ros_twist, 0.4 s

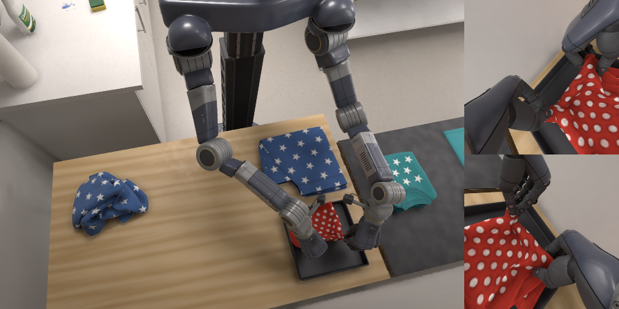R 651 69 859, -5 8 -100, 88 47 0, 0, tips 15 36 125, 21 51 126, 5 50 126, -13 47 121, -27 49 109. L 668 194 877, -4 -8 -100, -93 38 0, 0, tips 20 -42 123, 21 -51 126, 8 -50 125, -13 -47 122, -28 -49 109. Base. Camera 682 -234 1852, -39 10 -92, 22 97 1

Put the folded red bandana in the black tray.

right_twist: {linear: {x: 0.019, y: 0.002, z: -0.015}, angular: {x: 0.00, y: 0.00, z: 0.00}}
right_gripper: {position: 0.000}
right_thumb: {thumb_x: 0.000, thumb_y: 0.000, thumb_z: 0.000}
right_index: {index_x: 0.000, index_y: 0.000, index_z: 0.000}
right_middle: {middle_x: 0.000, middle_y: 0.000, middle_z: 0.000}
right_ring: {ring_x: 0.000, ring_y: 0.000, ring_z: 0.000}
right_little: {little_x: 0.000, little_y: 0.000, little_z: 0.000}
left_twist: {linear: {x: 0.024, y: 0.000, z: -0.017}, angular: {x: 0.00, y: 0.00, z: 0.00}}
left_gripper: {position: 0.000}
left_thumb: {thumb_x: 0.000, thumb_y: 0.000, thumb_z: 0.000}
left_index: {index_x: 0.000, index_y: 0.000, index_z: 0.000}
left_middle: {middle_x: 0.000, middle_y: 0.000, middle_z: 0.000}
left_ring: {ring_x: 0.000, ring_y: 0.000, ring_z: 0.000}
left_little: {little_x: 0.000, little_y: 0.000, little_z: 0.000}
cmd_vel: {linear: {x: 0.000, y: 0.000}, angular: {z: 0.000}}
